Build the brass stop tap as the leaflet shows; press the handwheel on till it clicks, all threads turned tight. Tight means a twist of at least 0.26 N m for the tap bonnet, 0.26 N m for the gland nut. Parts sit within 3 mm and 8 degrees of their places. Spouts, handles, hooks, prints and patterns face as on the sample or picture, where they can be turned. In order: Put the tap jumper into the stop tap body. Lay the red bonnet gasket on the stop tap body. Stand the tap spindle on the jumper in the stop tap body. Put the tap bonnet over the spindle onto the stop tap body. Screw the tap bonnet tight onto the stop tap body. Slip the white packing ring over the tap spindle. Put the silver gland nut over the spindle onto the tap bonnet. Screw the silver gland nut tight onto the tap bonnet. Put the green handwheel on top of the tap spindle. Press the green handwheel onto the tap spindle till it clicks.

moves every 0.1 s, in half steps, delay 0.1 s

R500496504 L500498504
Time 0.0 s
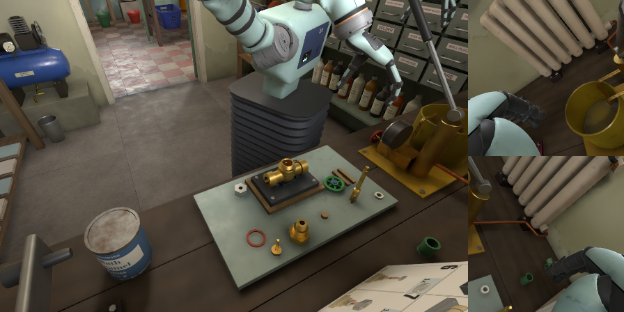C541 R569558365500600500577500436080t513490603i518589604m503590605e487513416 L634543438500600500423500564081t513510603i518411604m503410605e656504518

L499500506500502500500
L494504510500504500500
L487514518500510500500
L479526527500516500500
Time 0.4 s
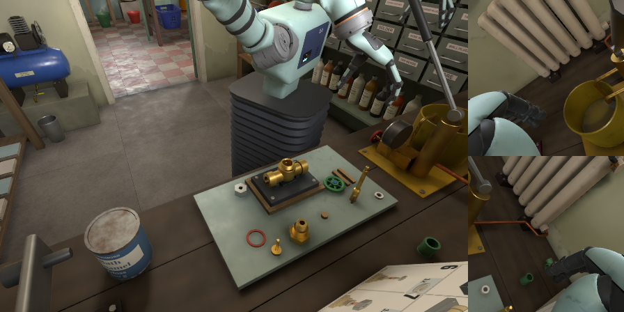C541 R569558365500600500577500436080t513490603i518589604m503590605e487513416 L633545440500600500426500567081t513510603i518411604m503410605e657505519

L470538536500522500500
L462548545499526502500
L458554549500530500500
L458554549500530500500
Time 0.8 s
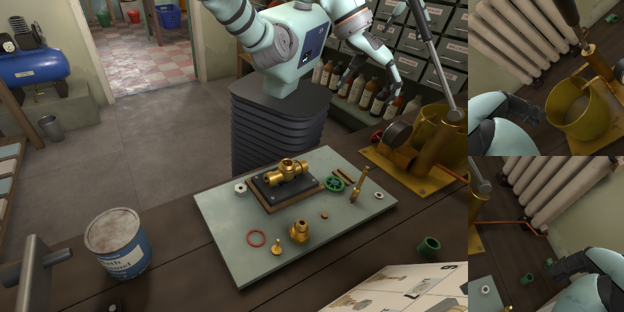C541 R569558365500600500577500436080t513490603i518589604m503590605e487513416 L625556449501600500440501580081t513510603i518411604m503410605e662509522

L463550543502528501500
R499498502 L468542536502522501500
L476528527501516503500
L487516518501510503500
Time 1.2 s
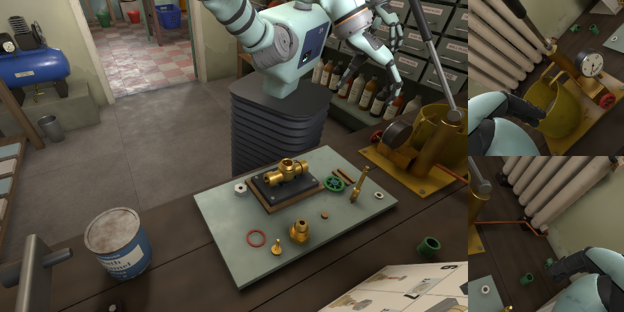C541 R569558365500600500577500436080t513490603i518589604m503590605e487513416 L618566456500600500455500589081t513510603i518411604m503410605e666513523

L494508510500506500500
hold
hold
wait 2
L500496504
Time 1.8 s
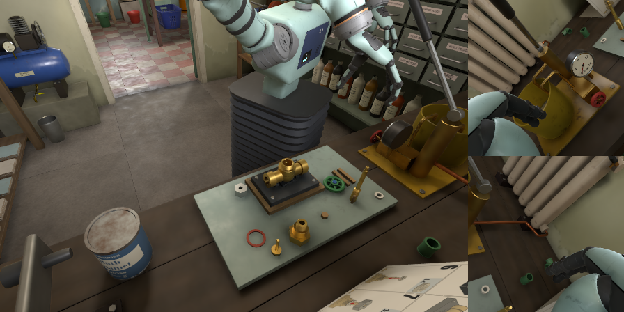C541 R569558365500600500577500436080t513490603i518589604m503590605e487513416 L617567457500600500457500590081t513510603i518411604m503410605e667514523

L499496506
L499496506
L500496504
hold
hold
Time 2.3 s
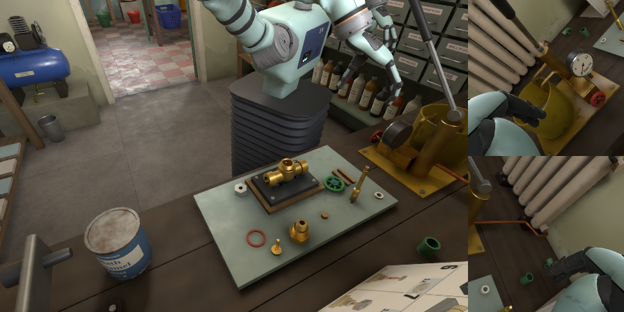C541 R569558365500600500577500436080t513490603i518589604m503590605e487513416 L617567457500600500457500590081t513510603i518411604m503410605e666513524

hold
B498496500
B496489500
B493481500
B490474500
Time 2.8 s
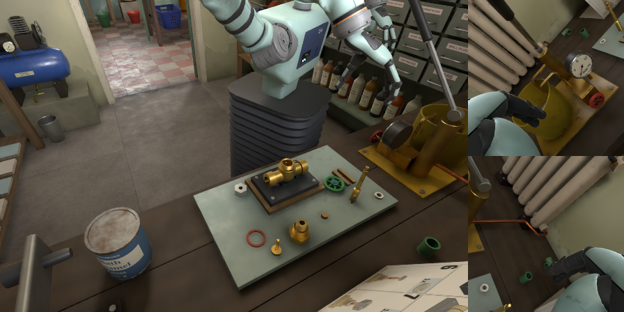C541 R566558363499600500577500436080t513490603i518589604m503590605e483513414 L614567456500600499457500590081t513510603i518411604m503410605e662513521

B487467500
B485461500
B483455500
B481450500
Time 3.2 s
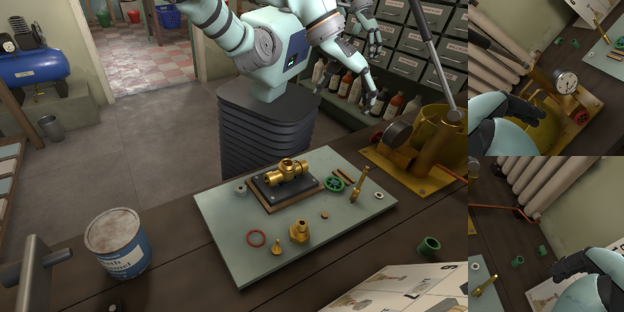C541 R549558354500600500577500436080t513490603i518589604m503590605e467513405 L597567447500600500457500590081t513510603i518411604m503410605e646513513

B479445500
B477441500
B477439500
B476437500
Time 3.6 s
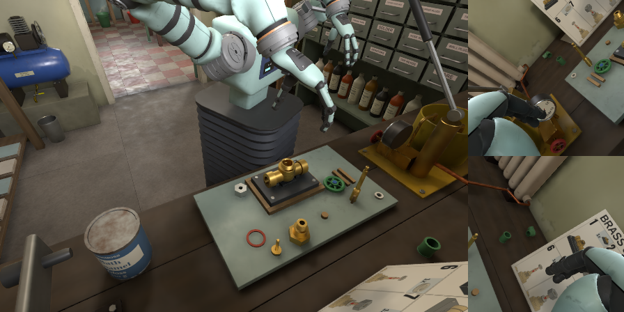C541 R525558340500600500577500436080t513490603i518589604m503590605e443513392 L573567433500600500457500590081t513510603i518411604m503410605e623513499

B475435500
B475435500
B475436500
B476437500
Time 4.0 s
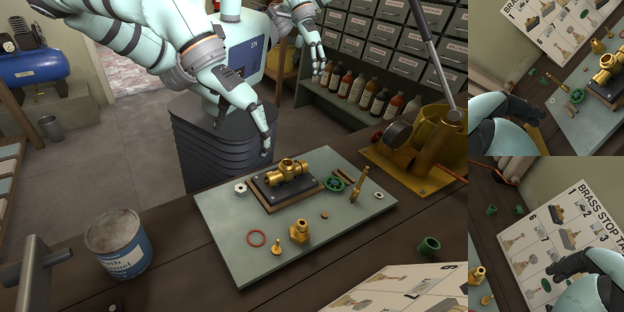C541 R498558325500600500577500436080t513490603i518589604m503590605e416513376 L546567418500600500457500590081t513510603i518411604m503410605e596513484

B477439500
B478442500
B479446500
B481451500
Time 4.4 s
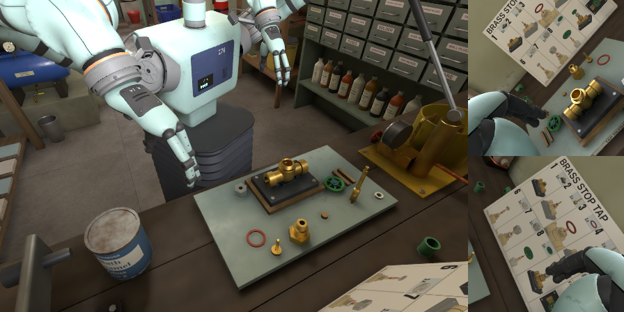C541 R474558311500600500577500436080t513490603i518589604m503590605e392513363 L522567404500600500457500590081t513510603i518411604m503410605e572513471

B483456501
B486462501
B488468500
B490475499
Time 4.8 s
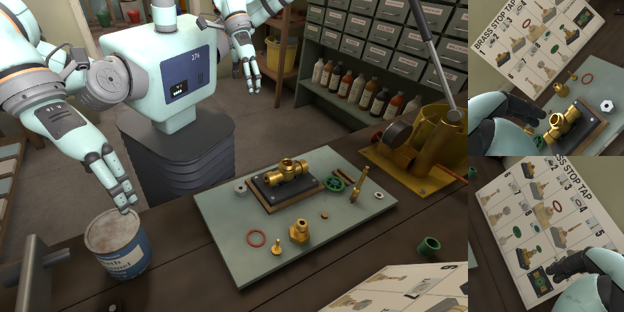C541 R458558302500600500577500436080t513490603i518589604m503590605e376513354 L506567395500600500457500590081t513510603i518411604m503410605e556514462

B493482500
B496490500
hold
hold
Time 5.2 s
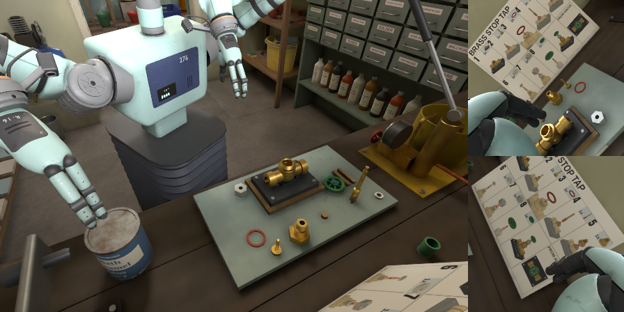C541 R452558300500600500577500436080t513490603i518589604m503590605e371513351 L501567392500600500457500590081t513510603i518411604m503410605e551514460

hold
R499496502
hold
hold
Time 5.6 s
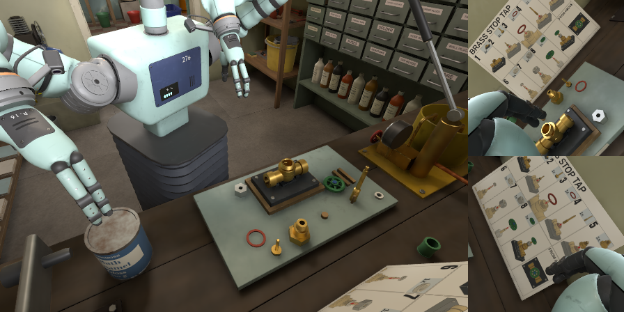C541 R453558300500600500577500436080t513490603i518589604m503590605e371513351 L501567393500600500457500590081t513510603i518411604m503410605e551513459

hold
hold
hold
hold
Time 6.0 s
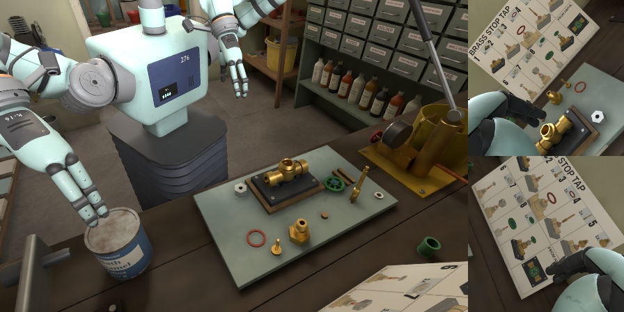C541 R453558300500600500577500436080t513490603i518589604m503590605e371513351 L501567393500600500457500590081t513510603i518411604m503410605e551513459

Li499500500m500508500
Li497500500m500529494
Li496500500m501546476
Li496500500m502542464
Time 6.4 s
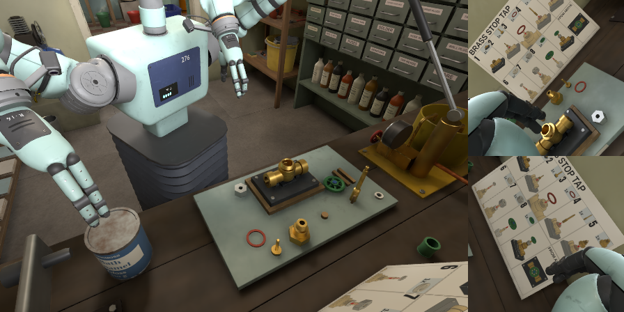C541 R453558300500600500577500436080t513490603i518589604m503590605e371513351 L501567392500600500457500590072t513510603i515411604m502440598e551513459

Lm503523467
hold
Lm500502493
Lm500501495
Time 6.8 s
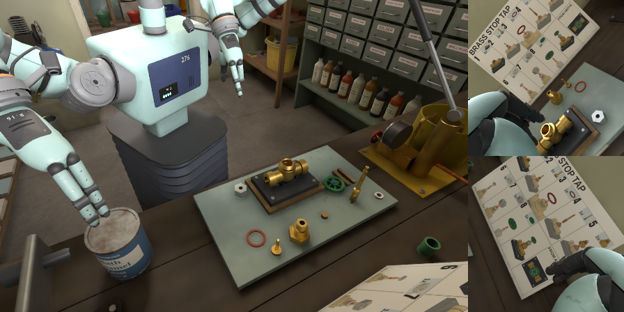C541 R453558300500600500577500436080t513490603i518589604m503590605e371513351 L501567393500600500457500590060t513511603i513412604m505463566e551513459

L500498500t500497501i500504501
L503504492500502500500t500491501i500510501
L506510480500504500500t500489501i500512500
L512520462500506500500t500488500i500509499
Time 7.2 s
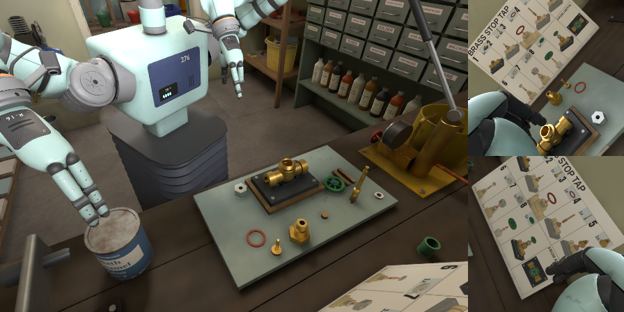C541 R453558300500600500577500436080t513490603i518589604m503590605e371513351 L502568390500600500459500591047t513503605i513423606m505464562e551515457

L518530445500510500500t500489500i500509499
L523540429498512499500t500488500i500511500
L526546417497514501500t500487500i500513500
L526548413497516501500t500489500i500510500
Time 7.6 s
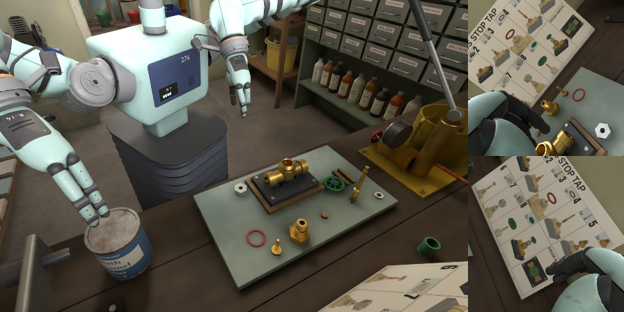C541 R453558300500600500577500436080t513490603i518589604m503590605e371513351 L507577374500600500467500594027t513489605i513435605m505464562e554527447

L526548413498516499500t500491500i500505500
L528548414498516499500t500501500i500502500
L529548412497514501500t500490498i501514497m500500499
L528548411497514501500t500498500i500501500m500500501
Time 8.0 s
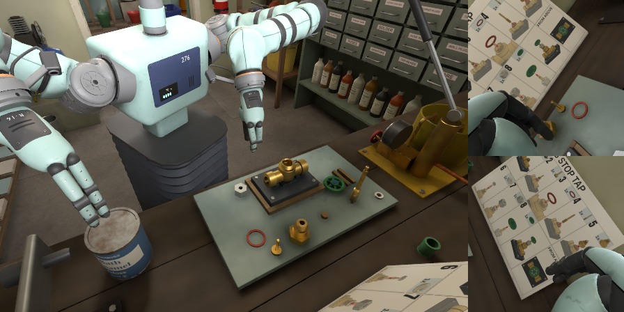C541 R453558300500600500577500436080t513490603i518589604m503590605e371513351 L513588354500600501478499598016t513482604i513443605m505464562e554542436

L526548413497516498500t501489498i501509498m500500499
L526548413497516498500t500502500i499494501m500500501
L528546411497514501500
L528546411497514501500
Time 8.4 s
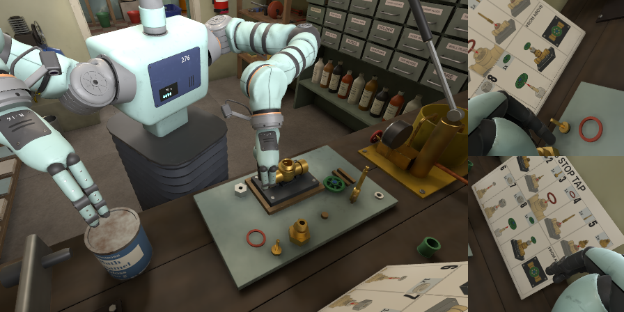C541 R453558300500600500577500436080t513490603i518589604m503590605e371513351 L519599334500600501489499599012t513478604i513444605m505464562e548555425

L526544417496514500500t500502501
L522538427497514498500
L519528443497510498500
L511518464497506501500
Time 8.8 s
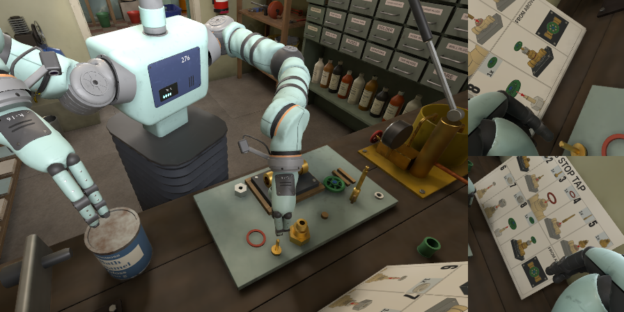C541 R453558300500600500577500436080t513490603i518589604m503590605e371513351 L524608317500600501499499600015t513480605i513442605m505464563e535564414

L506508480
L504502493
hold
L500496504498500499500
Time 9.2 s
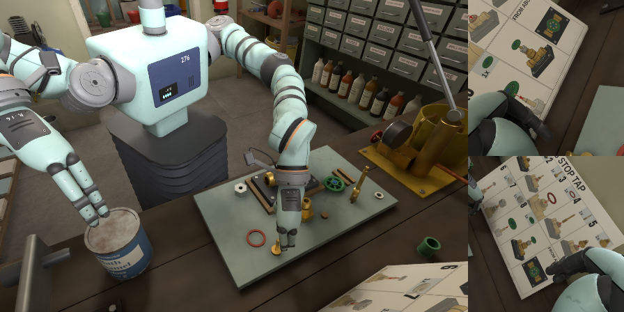C541 R453558300500600500577500436080t513490603i518589604m503590605e371513351 L525610314499600500500500600015t513480605i513442605m505464563e531565411

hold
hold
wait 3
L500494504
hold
